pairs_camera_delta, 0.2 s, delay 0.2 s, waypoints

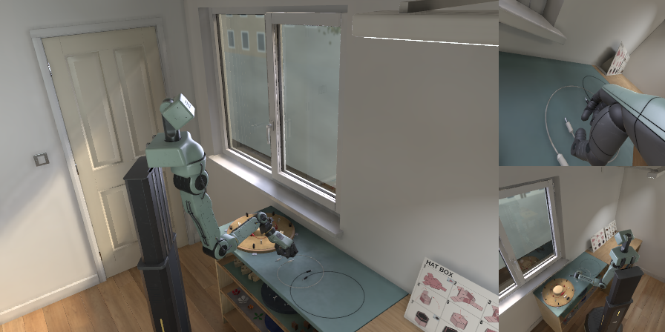R 207 500 2127, 16 92 36, 85 5 -52, 9, tips 22 37 128, 24 76 130, 8 53 89, -13 49 79. Base. Camera 1381, -6 -91 -41

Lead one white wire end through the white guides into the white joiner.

position x=-2 y=+1 z=-2 rotation rx=+1.1 ry=+21.8 rz=+10.4 grip=-1 thumb thumb_x=+0 thumb_y=+0 thumb_z=+0 index index_x=+0 index_y=+0 index_z=+0 middle middle_x=+0 middle_y=+0 middle_z=+0 ring ring_x=+0 ring_y=+0 ring_z=-1 | base forward=+0 left=+0 turn_left=+0.1
